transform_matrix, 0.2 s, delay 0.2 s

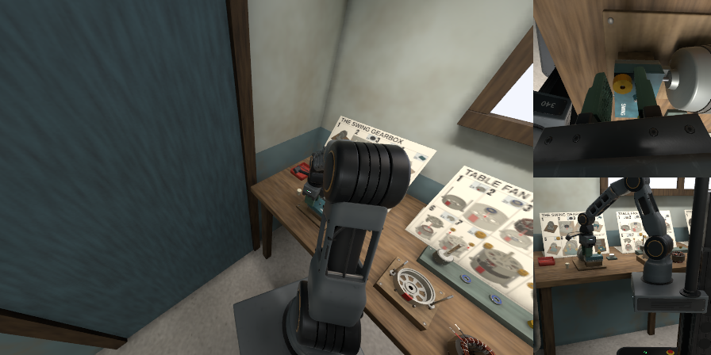R 419 -182 89, 0 0 -100, 53 -85 0, 29. Base. Camera 19 141 650, 70 -22 -68, -30 -95 0
matrix: 0.851 0.525 0.004 0.419 0.525 -0.851 -0.004 -0.182 0.001 0.005 -1.000 0.089; gripper: 0.029
base: 0.000 0.000 0.000

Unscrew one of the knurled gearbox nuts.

matrix: 0.937 -0.349 -0.001 0.419 -0.349 -0.937 -0.006 -0.182 0.001 0.005 -1.000 0.089
